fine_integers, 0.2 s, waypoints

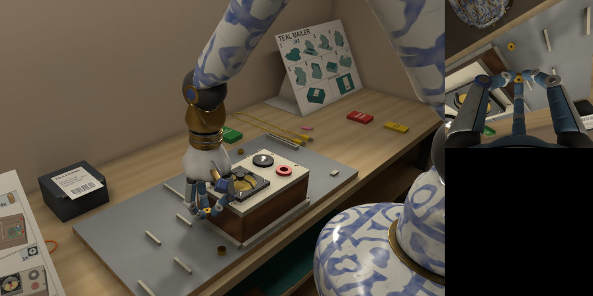R 432 153 107, 1 0 -100, 82 57 1, 12, tips 0 -14 146, 12 7 146, -12 7 146. Base. Camera -30 545 584, 64 -60 -49, -68 -73 0
43200,15264,10735,14493,27805,73,1216,0,-1375,14609,1222,717,14594,-1240,716,14609,0,0,0

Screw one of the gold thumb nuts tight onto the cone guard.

42944,14394,13612,9838,29781,86,0,0,-462,14111,43,92,13915,-33,-12,13907,4,-7,-4
